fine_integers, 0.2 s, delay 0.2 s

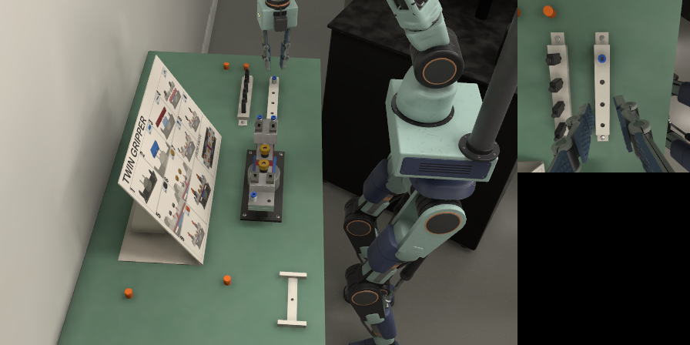R 396 -224 132, -1 1 -100, -96 -27 0, 30. Base. Camera 360 1154 1144, 4 -69 -73, -100 -7 1
39585,-22426,13225,-24961,18985,176,2971,0,0,0

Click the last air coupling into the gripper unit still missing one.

39811,-27833,8458,-25073,18898,52,2971,8,10,0
